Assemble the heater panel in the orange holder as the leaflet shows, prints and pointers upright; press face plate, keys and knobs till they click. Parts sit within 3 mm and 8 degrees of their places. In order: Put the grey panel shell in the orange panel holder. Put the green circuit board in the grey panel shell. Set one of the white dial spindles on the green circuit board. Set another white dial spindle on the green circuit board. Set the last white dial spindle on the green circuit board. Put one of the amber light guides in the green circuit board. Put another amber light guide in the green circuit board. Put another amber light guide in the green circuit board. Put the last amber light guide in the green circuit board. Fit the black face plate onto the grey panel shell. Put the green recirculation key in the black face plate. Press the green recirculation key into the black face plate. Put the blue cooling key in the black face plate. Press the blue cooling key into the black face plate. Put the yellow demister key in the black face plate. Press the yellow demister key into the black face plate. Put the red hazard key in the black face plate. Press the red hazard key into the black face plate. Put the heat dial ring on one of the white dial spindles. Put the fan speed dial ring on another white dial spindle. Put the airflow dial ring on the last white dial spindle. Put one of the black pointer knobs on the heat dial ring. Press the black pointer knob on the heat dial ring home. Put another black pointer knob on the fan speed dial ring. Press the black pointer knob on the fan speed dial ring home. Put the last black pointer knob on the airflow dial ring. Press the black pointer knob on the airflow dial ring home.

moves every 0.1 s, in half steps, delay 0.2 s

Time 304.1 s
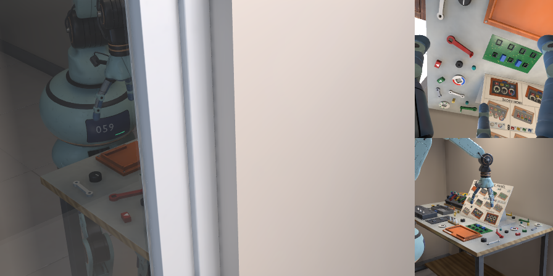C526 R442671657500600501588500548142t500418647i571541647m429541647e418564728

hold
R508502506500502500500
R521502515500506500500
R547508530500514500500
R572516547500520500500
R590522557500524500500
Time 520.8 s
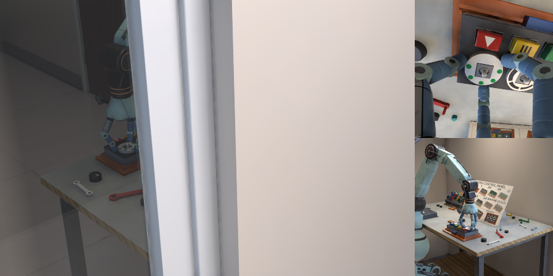C526 R436708680500600502592499539054t500465646i530517647m470517647e482600737

hold
R500492500
R500480500
R494464494500506500500t500505500i496498500m504497500
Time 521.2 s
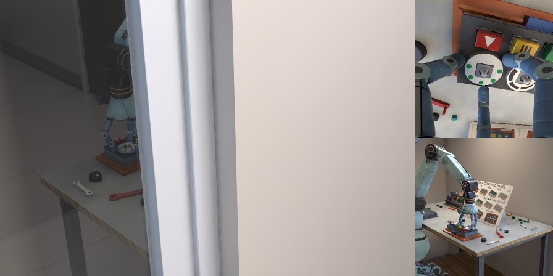C526 R436708680500600502592499539058t500463646i532518647m468519647e482600737

R481452479500516500500
R465462463500530500500t500505500i496498500m504498500
R450482446500544500500i496498499m504498499
R442502438500550500500t500505499i493496498m507496498
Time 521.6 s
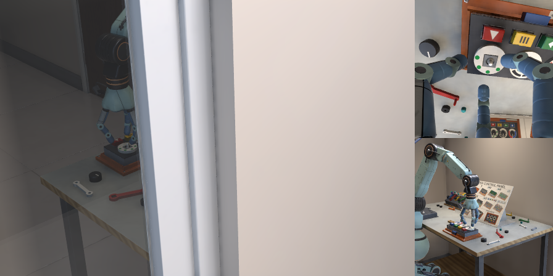C526 R433700677500600502595499531050t500467646i529517647m471516647e482599738

R440514438498550500500t500502500i498499500m502499500
R448524446498544500500t500499500i501501501m499501501
R461530459498534502500
R473530471498522502500
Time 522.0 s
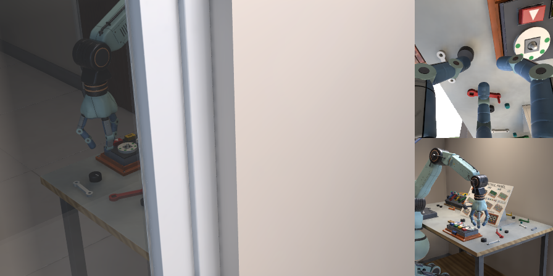C526 R421701664501600502600499495041t500471646i525514646m475514646e472606728

R487524484498512500500
R494518494
hold
hold
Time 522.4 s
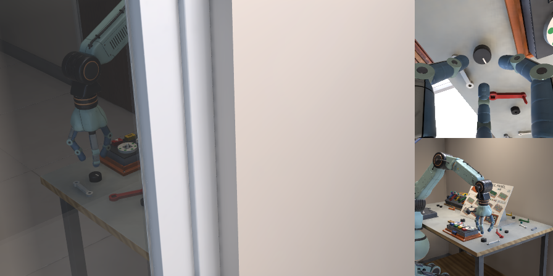C526 R416707658501600501598499480046t500469646i526516647m474515647e466612722

hold
R500512500500502500500
R500528500
R500542500500502500500
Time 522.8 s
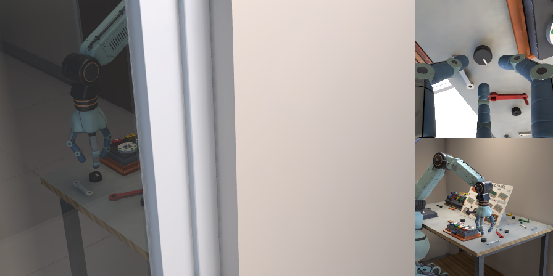C526 R416708658501600501598499480046t500469646i526516647m474515647e466613721

R500546500500504500500
R500540500
R500526500
R500512502
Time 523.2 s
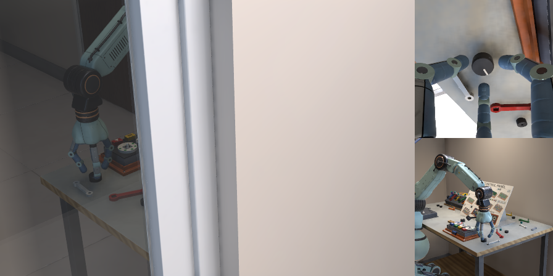C526 R416717658501600501597499478046t500469646i526516647m474515647e465615719

hold
hold
Rt500504500i496497500m504497500
hold
Rt500504500i496497500m504497500
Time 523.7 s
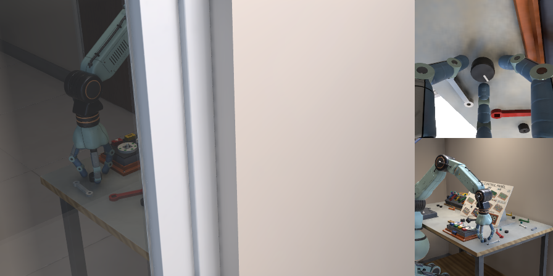C526 R416719658501600501597499477046t500469646i526516647m474515647e464616718

Rt500504500i496498500m505498500
Rt500504500i496498500m505498500
Rt500504500i495498500m505498500
Rt500502500i495497500m501499500
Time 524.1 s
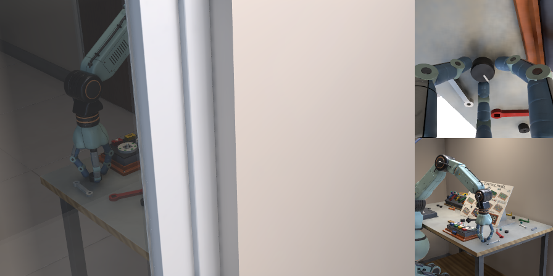C526 R416719658501600501597499477035t500474646i522512647m478512647e464616718

Rt500502499i496498498m504497498
Rt500506498i492495496m508495496
Rt500504498i495497497m507496497
hold
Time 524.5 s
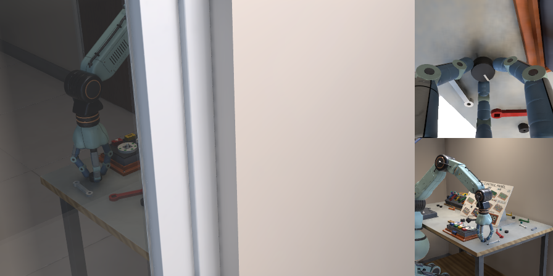C526 R416719658501600501597499477030t500476647i519511647m480511647e464616718

Rm506497498
hold
Rt500505499
Ri494497497
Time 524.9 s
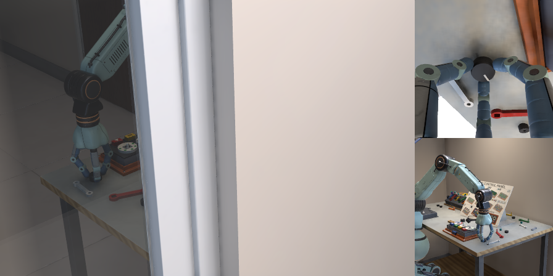C526 R416719658501600501597499477030t500476646i520511646m481511647e464616718

R500498500i494496497m506496497
R500486500t500505498
R500470500m507496497
R508444508
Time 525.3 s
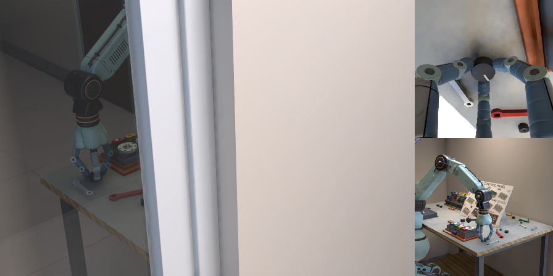C526 R416718658501600501597499477029t500476647i519511646m481511647e464616718

R521424519500502500500
R547428542500504500500
R568446562500504500500t500506498i493496497
R579464575502506500500m507495497
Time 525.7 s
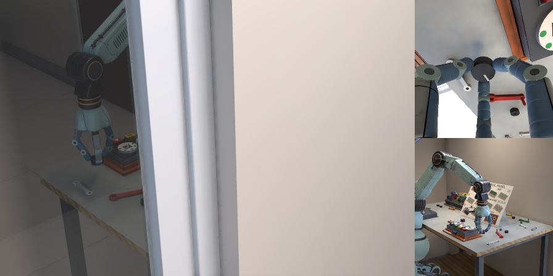C526 R419705661501600500597499476029t500476646i520511646m481511646e468611723

R585478581502506500500
R587486581502506500500
R587490579502506500500
R587490579502506498500
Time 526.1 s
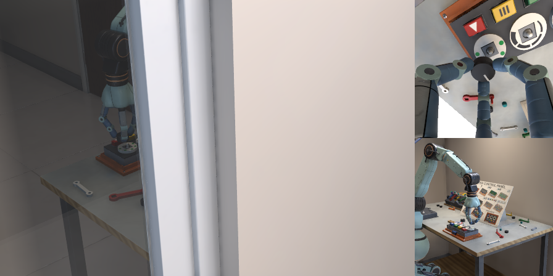C526 R436698678500600500596500472029t500476646i520511646m481511646e483599739

R581492577504504498500
R566504562504504500500
R550518546
R529524527502502498500
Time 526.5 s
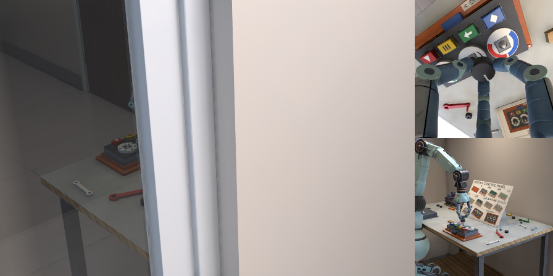C526 R454696695500600501595501468029t500476646i520511646m481511646e496593757

R512522510
R504514502
hold
R500500500
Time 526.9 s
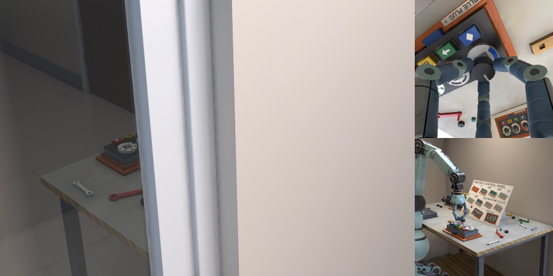C526 R460701700500600502594501467029t500476646i520511646m481511646e499592763

hold
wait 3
R498500498
hold
hold
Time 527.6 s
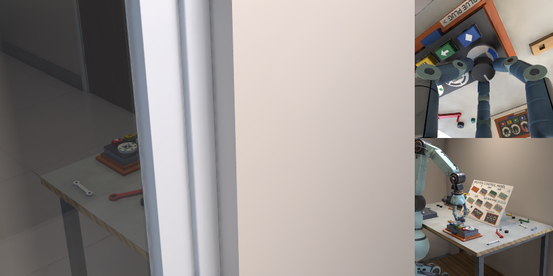C526 R460701700500600502594500467029t500476646i520511646m481511646e499592762

hold
R502504500500500502500
R502510500500500504500
R502514500500500504500
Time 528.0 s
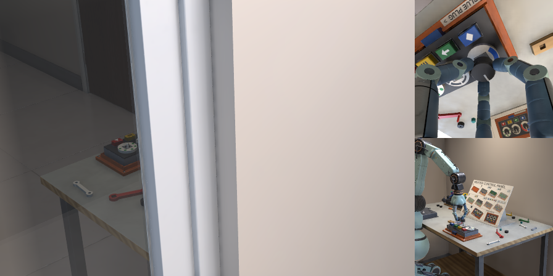C526 R460701700500600502594501467029t500476646i520511646m481511646e499592762

R500516502
R498516500
R500512500
R500506500
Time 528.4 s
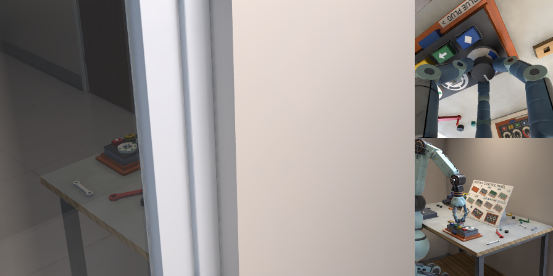C526 R460704700498600502594503467029t500476646i520511646m481511646e499592761

R500502500
hold
Rt500507497i494495497m507496497
Rt500505498i495496498m505497498
Rt500502499i498499499m502499499
Rt500499500i501501500m499500500
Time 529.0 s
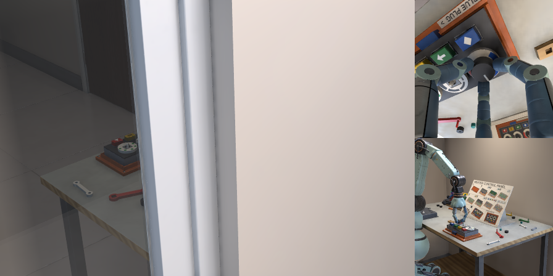C526 R460705700498600502594503467029t500476646i520511646m481511646e498593760

Rt500497500i503502500m497501500
Rt500496500i503502500m496502500
hold
Rt500499500i502501500m497502500
Ri501501500
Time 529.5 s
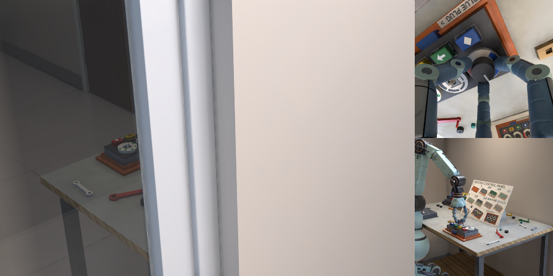C526 R460705700498600502594503467035t500473646i522512646m479512646e498593760

R500496500i501501500
R500480500m499501500
R500464504
R495472522500500498500
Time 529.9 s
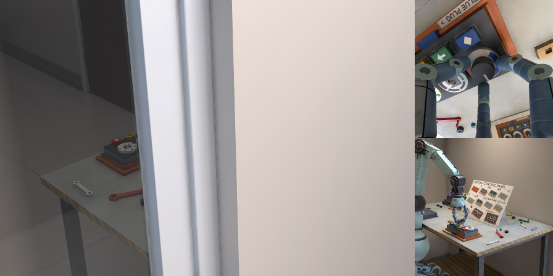C526 R460705700498600502594503467040t500472646i524514646m476514646e498593760

R493492540498500496500
R493504534498500496500
R495512522
R497522516
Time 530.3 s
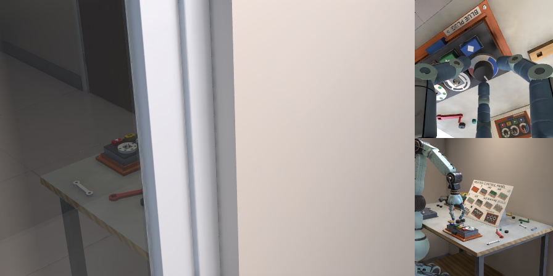C526 R459700706500600501594500467040t500472646i524514646m475514646e501592766

R497528516
R498522512
R500516508
R500504500m503498502
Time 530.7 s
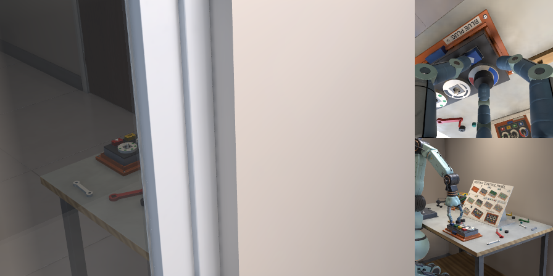C526 R458703708500600499594499467042t500472646i524514646m473516645e502592767

R502492492m503498503
R502492492m503498502
hold
R500498500m500500499
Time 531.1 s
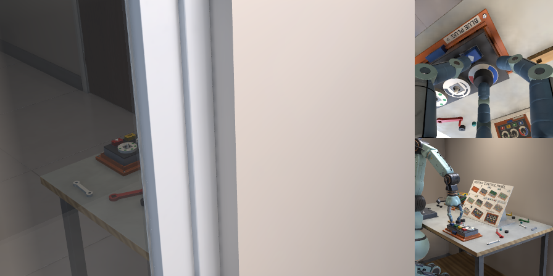C526 R458702707500600500594500467041t500472646i524514646m475515647e502592767

hold
R500496500t500497500i502502500m497502499
R502484498
R510474496m498501500
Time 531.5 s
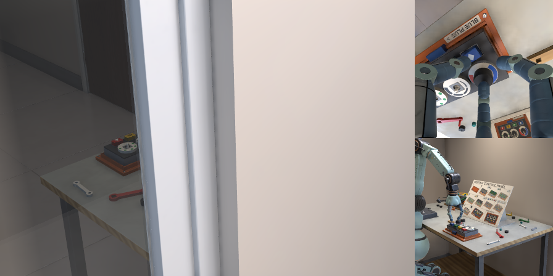C526 R458701707500600501594500467040t500472646i524514646m476514646e502592767

R547484486500498500500
R587498475500494498500i501500500
R611506470500494498500
R623510470500494500500
